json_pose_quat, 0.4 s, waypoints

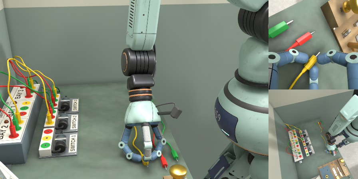R 333 160 7, 1 53 -85, 87 41 26, 19, tips 0 -19 132, 14 8 130, -15 10 132. Base. Camera 455 749 483, -14 -90 -42, -99 15 0
{"arm": {"position": [0.333, 0.160, 0.007], "rotation": [0.136, -0.486, -0.830, -0.238], "gripper": 0.019, "thumb": [0.000, -0.019, 0.132], "index": [0.014, 0.008, 0.130], "middle": [-0.015, 0.010, 0.132]}, "base": [0.000, 0.000, 0.000]}

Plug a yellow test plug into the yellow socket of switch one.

{"arm": {"position": [0.334, 0.153, 0.006], "rotation": [0.137, -0.481, -0.832, -0.238], "gripper": 0.023, "thumb": [0.000, -0.020, 0.132], "index": [0.017, 0.009, 0.133], "middle": [-0.017, 0.010, 0.133]}}
